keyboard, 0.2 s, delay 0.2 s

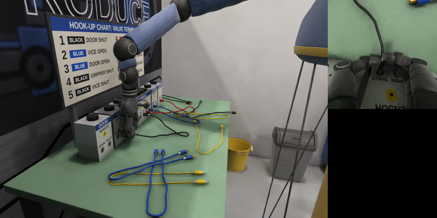R -145 402 798, -3 100 1, -23 0 -97, 4, tips 0 -16 159, 15 9 160, -15 13 161. Base. Camera 1287, 0 33 94, 100 0 0

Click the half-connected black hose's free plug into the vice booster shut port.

> a1 x4 thumb 0 3 -2 index 0 -2 -2 middle 0 -3 -2
